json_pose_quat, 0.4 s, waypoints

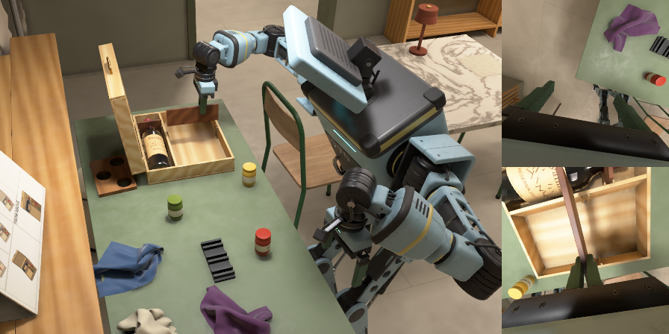R 384 -504 152, 9 0 -100, -13 -99 -1, 7. L 400 381 284, 0 0 -100, 0 -100 0, 110. Base. Camera 958 1020 1192, -35 -70 -62, -90 43 3
{"right": {"position": [0.384, -0.504, 0.152], "rotation": [0.003, -0.997, 0.068, -0.047], "gripper": 0.007}, "left": {"position": [0.400, 0.381, 0.284], "rotation": [0.002, 1.000, 0.000, 0.001], "gripper": 0.110}, "base": [0.000, 0.000, 0.000]}

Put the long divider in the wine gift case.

{"right": {"position": [0.380, -0.528, 0.123], "rotation": [0.001, -0.997, 0.068, -0.047], "gripper": 0.000}}
